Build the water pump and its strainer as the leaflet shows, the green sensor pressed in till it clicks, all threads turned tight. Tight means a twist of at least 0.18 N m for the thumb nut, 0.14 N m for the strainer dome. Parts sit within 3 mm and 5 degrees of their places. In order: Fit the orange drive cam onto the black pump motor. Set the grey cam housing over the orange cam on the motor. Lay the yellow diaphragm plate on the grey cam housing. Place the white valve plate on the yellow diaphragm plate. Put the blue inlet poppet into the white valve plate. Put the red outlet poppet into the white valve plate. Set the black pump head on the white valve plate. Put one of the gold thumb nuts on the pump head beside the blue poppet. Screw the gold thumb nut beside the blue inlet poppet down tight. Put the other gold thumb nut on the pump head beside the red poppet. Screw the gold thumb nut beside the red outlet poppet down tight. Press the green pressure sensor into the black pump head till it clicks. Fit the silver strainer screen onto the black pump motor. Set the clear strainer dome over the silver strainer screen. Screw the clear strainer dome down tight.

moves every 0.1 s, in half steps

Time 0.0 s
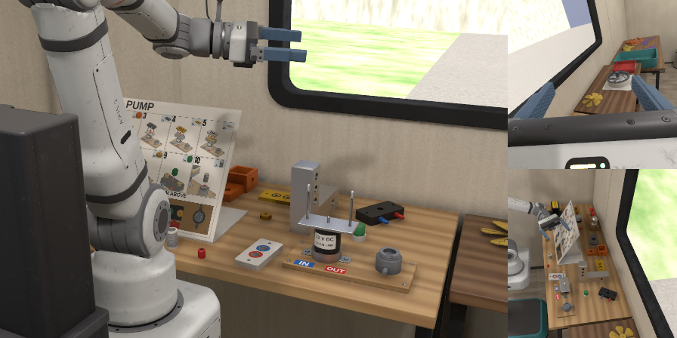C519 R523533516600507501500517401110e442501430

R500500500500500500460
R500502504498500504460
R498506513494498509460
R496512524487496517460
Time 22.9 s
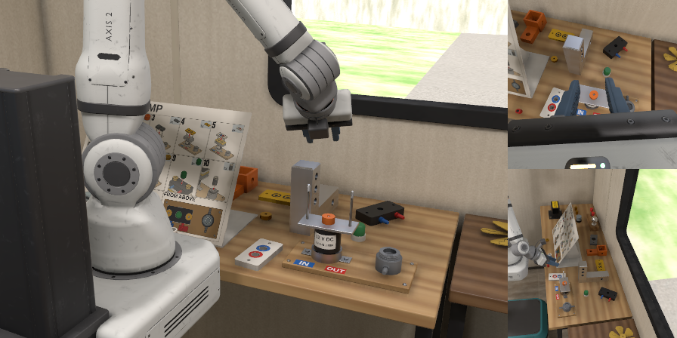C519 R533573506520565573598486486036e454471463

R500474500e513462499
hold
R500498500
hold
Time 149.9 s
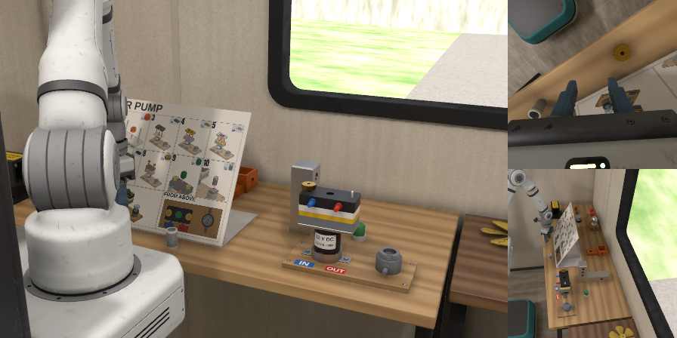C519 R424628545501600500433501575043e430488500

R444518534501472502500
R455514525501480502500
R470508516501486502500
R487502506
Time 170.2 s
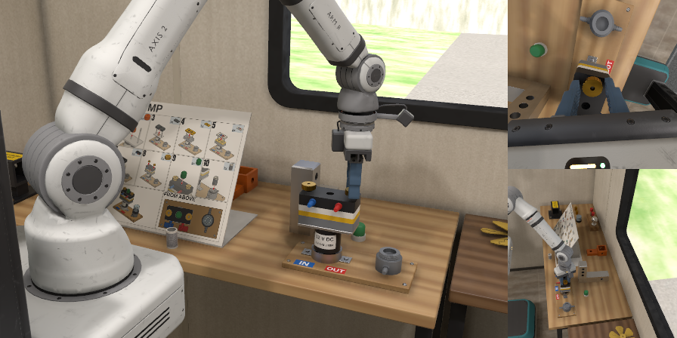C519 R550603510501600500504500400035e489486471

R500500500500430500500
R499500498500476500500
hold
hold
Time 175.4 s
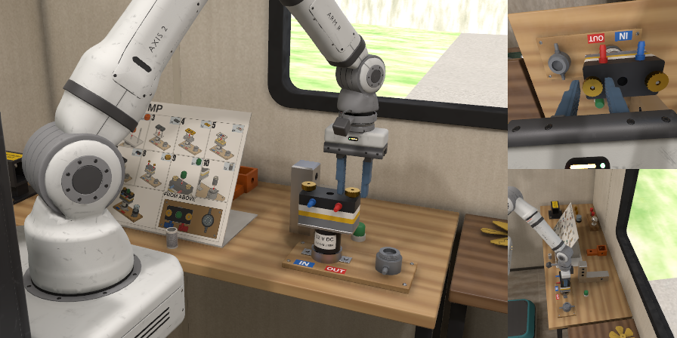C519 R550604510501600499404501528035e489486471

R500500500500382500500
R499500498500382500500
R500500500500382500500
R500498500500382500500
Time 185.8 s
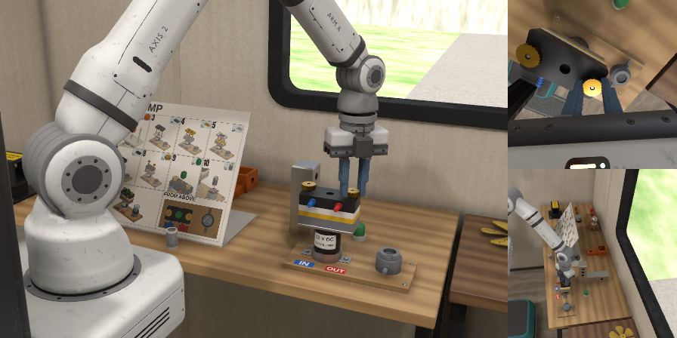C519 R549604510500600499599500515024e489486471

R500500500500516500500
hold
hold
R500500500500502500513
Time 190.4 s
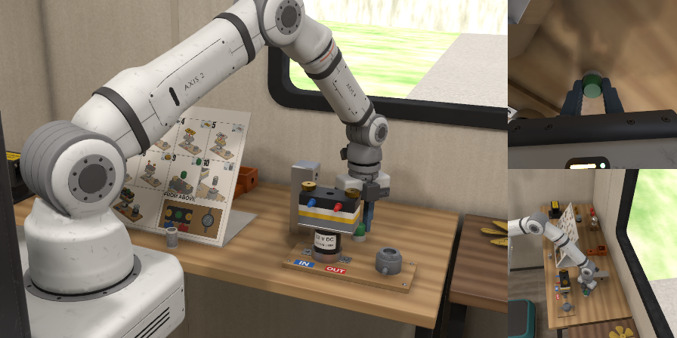C519 R560638541500600500593500537026e506519495

R500486500
R500472500
R499456498
R498442497500498500500
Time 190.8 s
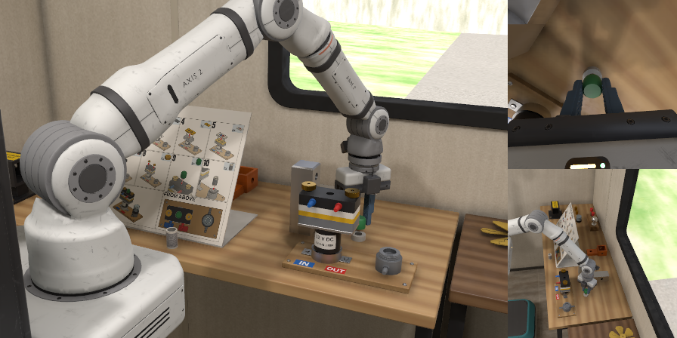C519 R560632541500600500593500537026e505516494

R490428483500488500500
R479420469500476500500
R470416458500468500500
R466418453500466500500
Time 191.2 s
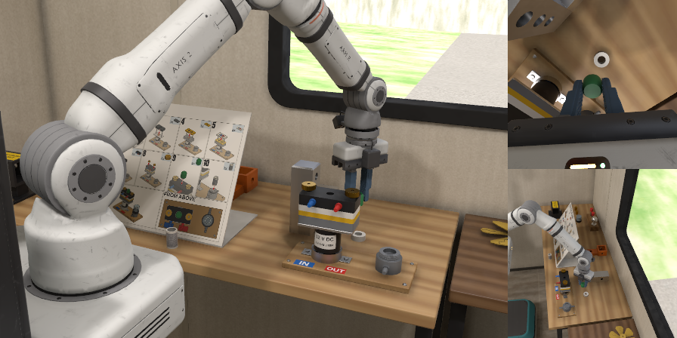C519 R556616535501600500586499551026e498502487

R465426454498468501500
R466436455498472501500
R466446460499474503500
R468454463501476502500
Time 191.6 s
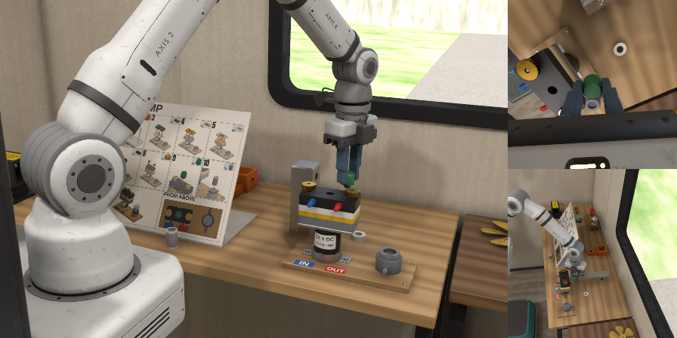C519 R549601526500600500572500569026e489489478

R470468467500480500500
R475482471498482501500
R484500482498488501500
R492512491
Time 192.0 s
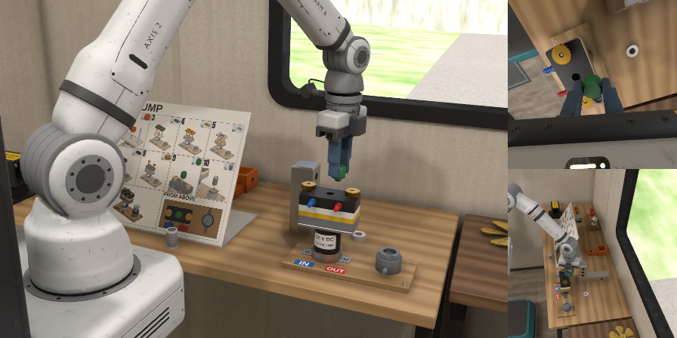C519 R544597520500600500563500578026e484484473

R498512497500498500500
R499506498
hold
hold
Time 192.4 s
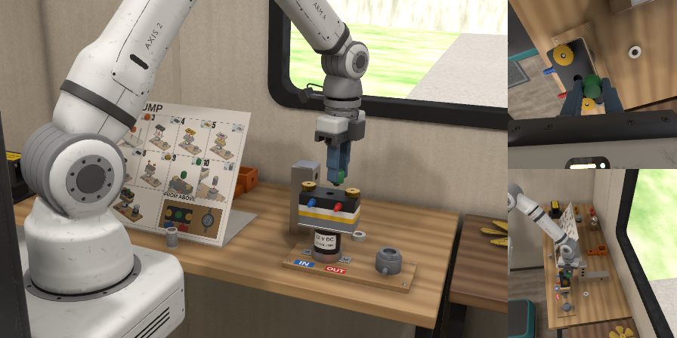C519 R543599519500600500562500579026e485484473

hold
R498500497
R496500493
R493500492
R493500492
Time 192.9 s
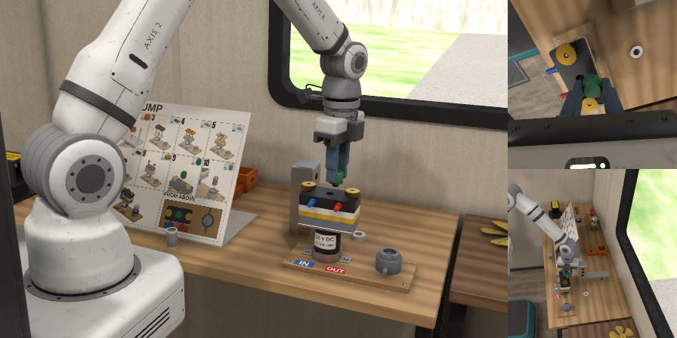C519 R542599518500600500562500578026e484484473

R493500492
R495500491
R495500491
R493500492
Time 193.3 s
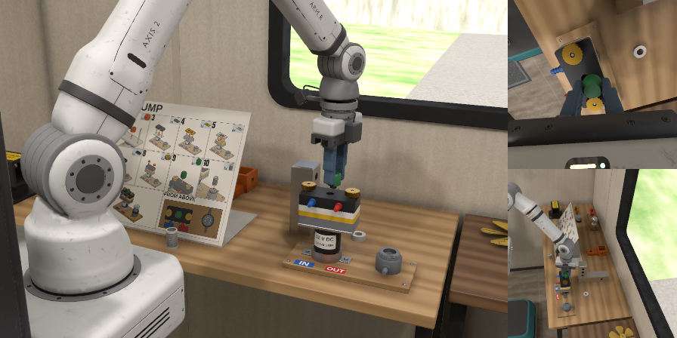C519 R541599516500600500562500578026e483483472

R493502492
R493502492
R496504493
R497506495
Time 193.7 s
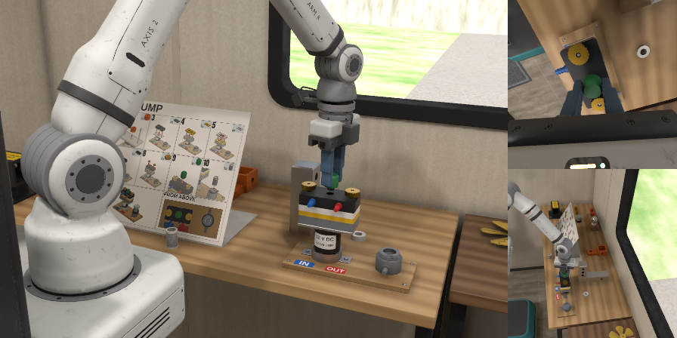C519 R540600515500600500562500578026e483482471

R498506497
R499506498
R499508498
R500508500
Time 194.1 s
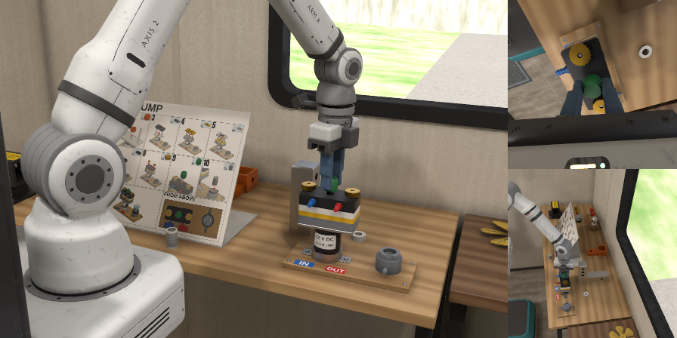C519 R539602514500600500562500578026e483483471

R500508500
R498508501
R498506501
R500506500
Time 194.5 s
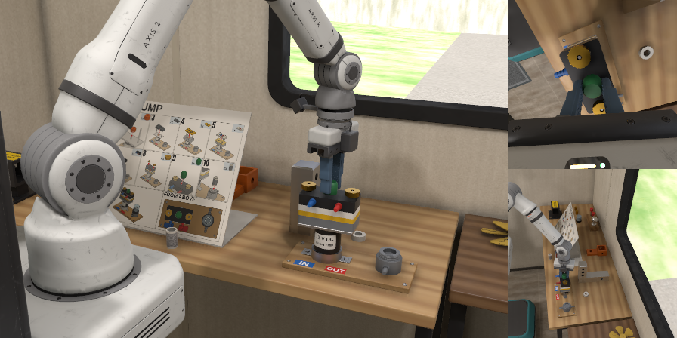C519 R539603514500600500562500578026e484483472

R500504500502500499500
hold
hold
R500506500
R500510500
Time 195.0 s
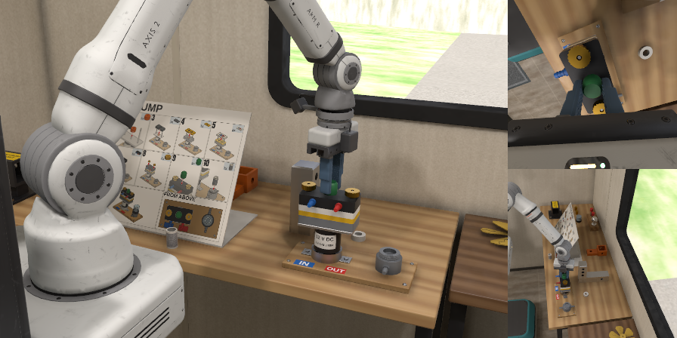C519 R539603514501600501562499578026e484483472

R500512500
R500516500
R500520500
R500524500
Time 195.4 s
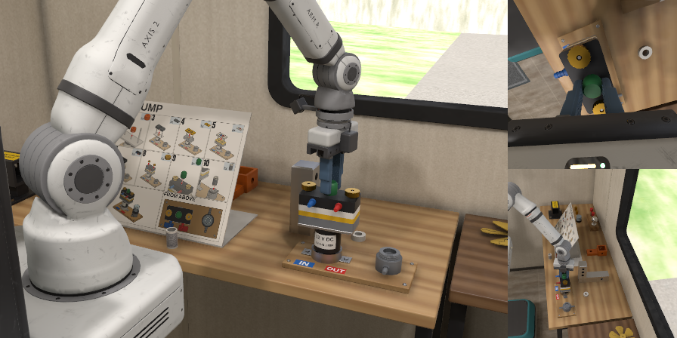C519 R539603514501600501562499578026e484483472

hold
hold
R500510500
R500498500
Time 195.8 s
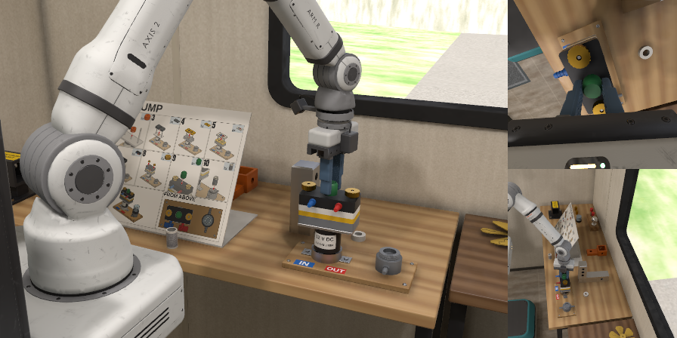C519 R540604514501600501562499578026e484483472

R500496500
hold
hold
R500500500
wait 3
R500500500500500500512
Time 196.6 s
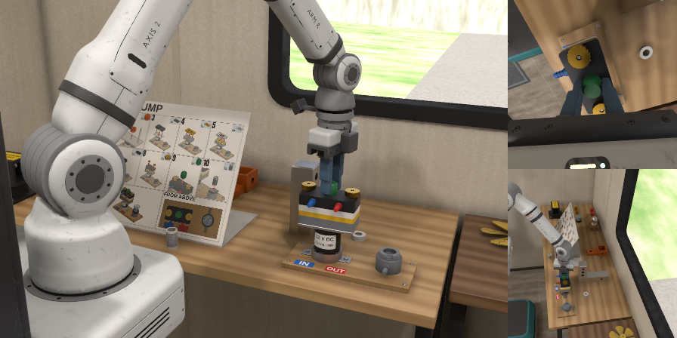C519 R539604514501600501562499578026e484483472

hold
hold
hold
R499492498
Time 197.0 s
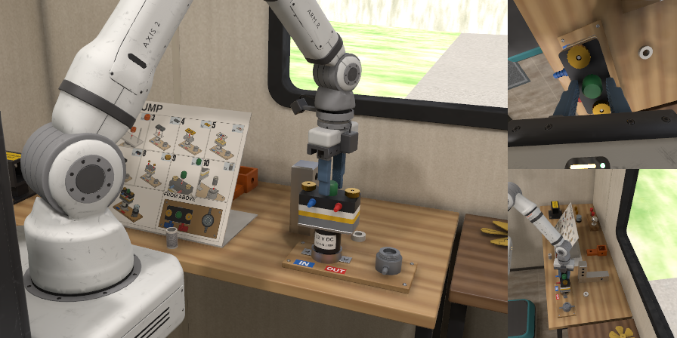C519 R540604514501600501562499578038e484483472

R500474500
R494460501498496501500
R482460504494486501500
R467468508488472500503
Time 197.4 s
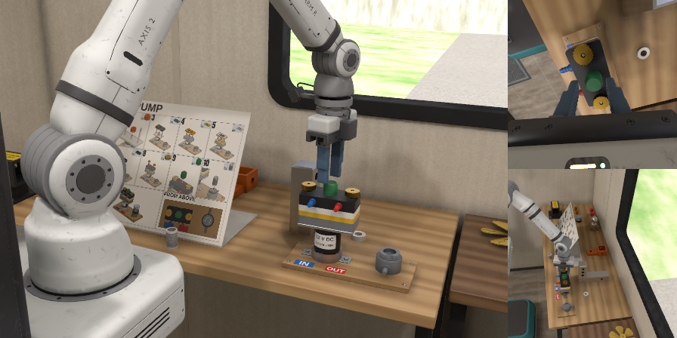C519 R538597515500600499558501581038e480481470

R452486510484456500500
R441498510480446503500
R436502511478440502500
R438502510478438502500
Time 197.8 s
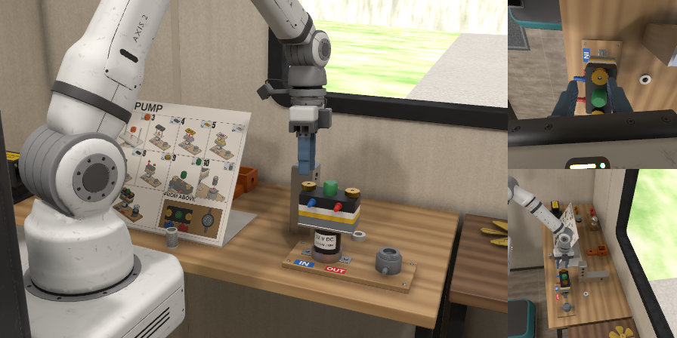C519 R526595517503599485523514596041e473479474

R440500506478438502500
R444498504478438502500
R448496503478438502500
R451492504476438503500
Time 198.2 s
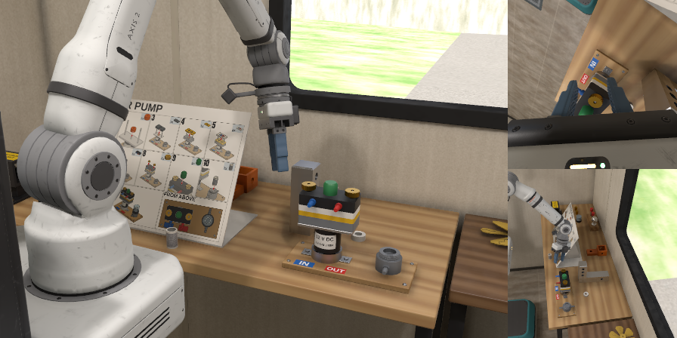C519 R513595518513595472477531592041e466478477

R451490504476438503500
R453492503477440500500
R454492502477440500500
R458492504476438503500
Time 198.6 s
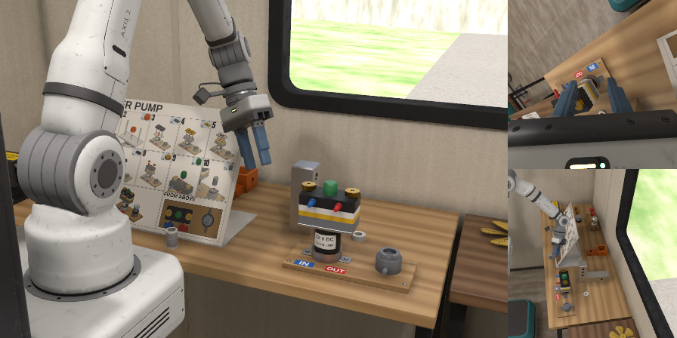C519 R503593519528589464439545565041e458477479

R459494506476440503500
R459498506475440501500
R459500506474440499500
R461502505472440501500
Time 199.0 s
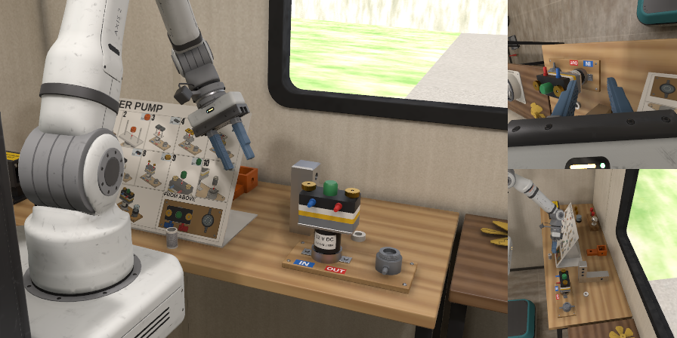C519 R494592521544582464418553521041e451476480

R462506507472440501500
R461510509474440499500
R461514512474440499500
R462518511473442498500
